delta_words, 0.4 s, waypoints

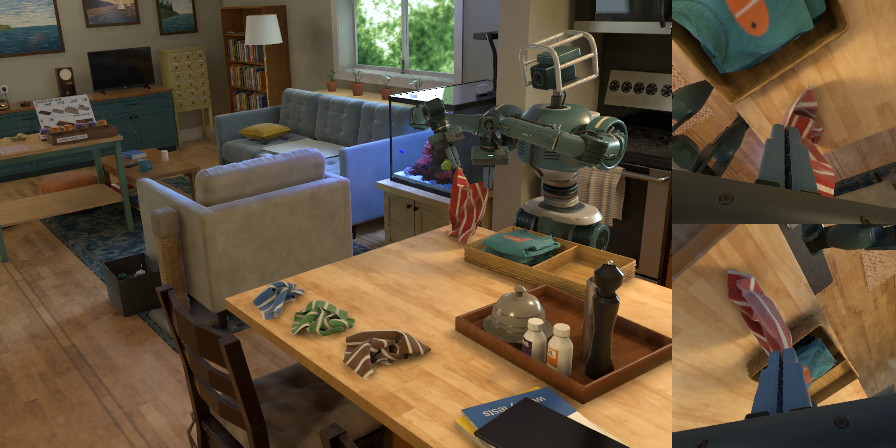R 388 595 2244, 32 89 -32, 93 -24 29, 2. L 461 617 2068, 0 99 13, -99 -2 12, 2. Base. Camera 843, -2 33 94, 100 5 0

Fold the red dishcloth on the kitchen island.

R left 5 up 32 away 2 tipnear 6 ccw 7 tipleft 3 open 1 L right 14 up 37 near 1 tipaway 2 ccw 14 open 1
